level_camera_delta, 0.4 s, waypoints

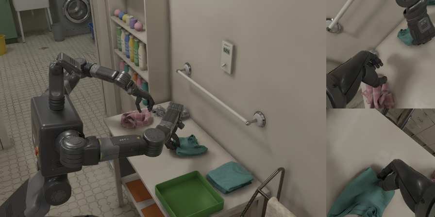R 42 1079 1436, 45 89 13, -85 47 -26, 0, tips 14 36 125, 22 50 126, 5 52 126, -13 48 122, -28 49 109. L -124 948 1612, 0 100 0, -96 0 -27, 36, tips 15 -21 124, 21 -72 125, 4 -73 125, -13 -73 122, -27 -75 110. Base. Camera 1841, -1 50 86, 100 2 0

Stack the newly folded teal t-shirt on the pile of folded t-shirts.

R506345477497524519499t504535483i497481491m500490494r500500499l500500500 L500500500500500500501t500500500i500500500m500500500r500500500l500500500 B500500500
